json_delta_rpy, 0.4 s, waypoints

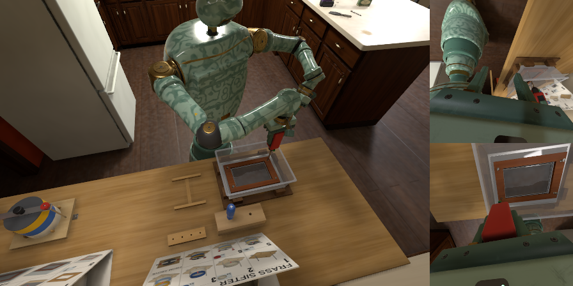R 438 30 193, 0 0 -100, -31 -95 0, 42. L 340 249 136, -2 -55 -83, 87 -42 26, 57. Base. Camera 721 -485 854, -50 36 -78, 61 79 -2

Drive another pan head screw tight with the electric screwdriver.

{"right": {"position": {"x": -0.1, "y": -0.6, "z": -7.9}, "rotation": {"roll": 0.1, "pitch": 0.6, "yaw": -0.1}, "grip": 0.29}, "left": {"position": {"x": 1.0, "y": -0.7, "z": -0.2}, "rotation": {"roll": -0.1, "pitch": -0.4, "yaw": 0.5}}, "base": {"forward": 0.0, "left": 0.1, "turn_left": 0.0}}
